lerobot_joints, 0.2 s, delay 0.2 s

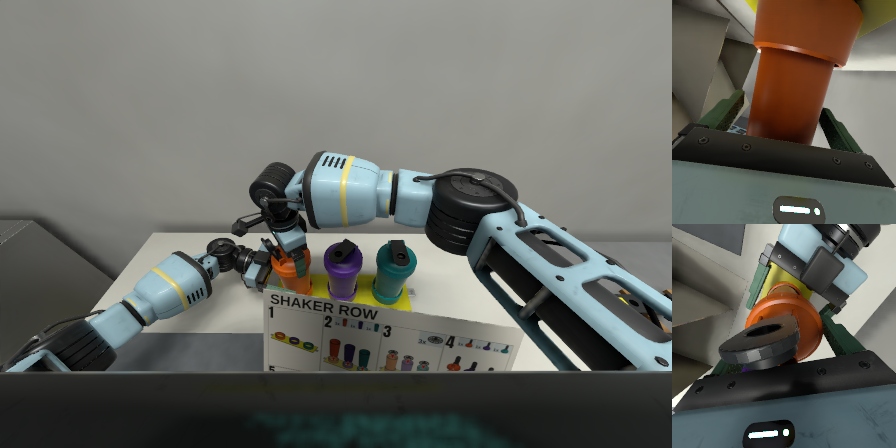R joints 95 -7 -95 70 -92 85 -47, 431 110 168, -1 0 -100, 83 56 -1, 95. L joints 46 36 -55 74 -45 70 80, 428 101 97, -17 -97 -17, 98 -18 1, 104. Torso joints 513. Base. Camera 99 0 616, 71 0 -71, 0 -100 0
{"right_j1.pos": 94.6, "right_j2.pos": -7.0, "right_j3.pos": -94.8, "right_j4.pos": 69.6, "right_j5.pos": -91.6, "right_j6.pos": 84.6, "right_j7.pos": -47.0, "right_grip.pos": 86, "left_j1.pos": 45.8, "left_j2.pos": 35.9, "left_j3.pos": -54.8, "left_j4.pos": 74.2, "left_j5.pos": -45.1, "left_j6.pos": 69.6, "left_j7.pos": 80.3, "left_grip.pos": 95, "t1.pos": 513.0, "forward.pos": 0.0, "left.pos": 0.0, "turn_left.pos": 0.0}

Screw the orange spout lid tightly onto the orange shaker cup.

{"right_j1.pos": 93.7, "right_j2.pos": -7.4, "right_j3.pos": -95.3, "right_j4.pos": 68.5, "right_j5.pos": -92.3, "right_j6.pos": 84.0, "right_j7.pos": -34.8, "right_grip.pos": 71, "left_j1.pos": 46.0, "left_j2.pos": 35.7, "left_j3.pos": -54.8, "left_j4.pos": 73.8, "left_j5.pos": -45.0, "left_j6.pos": 69.8, "left_j7.pos": 80.3, "left_grip.pos": 95, "t1.pos": 512.6, "forward.pos": -0.1, "left.pos": 0.1, "turn_left.pos": 0.0}
